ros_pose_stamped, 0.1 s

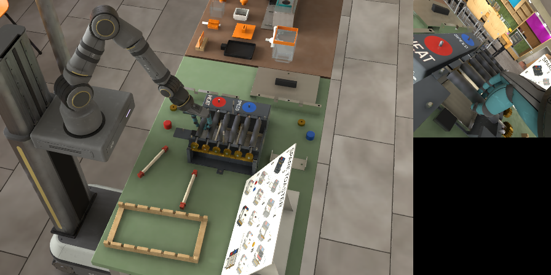R 453 149 99, 1 -1 -100, 100 1 1, 18, tips 12 22 105, 17 54 105, 3 53 105. Base. Camera 823 -992 1458, -19 61 -77, 96 26 -3
pose: {position: {x: 0.4527, y: 0.1494, z: 0.0985}, orientation: {x: 0.705, y: 0.709, z: -0.001, w: 0.007}}
gripper: {position: 0.0181}
thumb: {thumb_x: 0.0122, thumb_y: 0.0225, thumb_z: 0.1045}
index: {index_x: 0.0171, index_y: 0.0535, index_z: 0.1048}
middle: {middle_x: 0.0032, middle_y: 0.0528, middle_z: 0.1053}
base: {forward: 0.0000, left: 0.0000, turn_left: 0.000}

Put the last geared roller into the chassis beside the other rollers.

pose: {position: {x: 0.4526, y: 0.1493, z: 0.0981}, orientation: {x: 0.705, y: 0.709, z: -0.002, w: 0.006}}
gripper: {position: 0.0202}
thumb: {thumb_x: 0.0122, thumb_y: 0.0215, thumb_z: 0.1045}
index: {index_x: 0.0171, index_y: 0.0555, index_z: 0.1048}
middle: {middle_x: 0.0032, middle_y: 0.0548, middle_z: 0.1053}
